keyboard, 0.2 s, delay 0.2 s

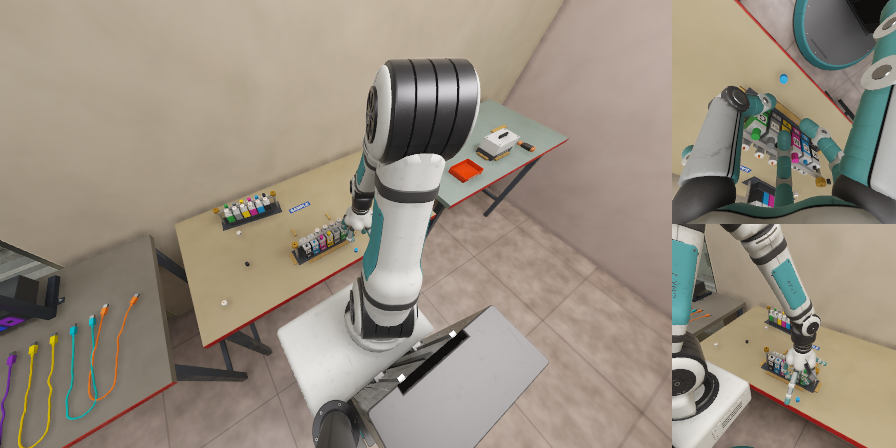R 80 723 468, 0 100 0, -93 0 -36, 40, tips 0 -28 147, 112 -37 129, 16 23 147, -16 22 147, -113 -37 129. Base. Camera 861, 0 82 58, 100 0 0

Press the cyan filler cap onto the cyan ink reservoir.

> f24
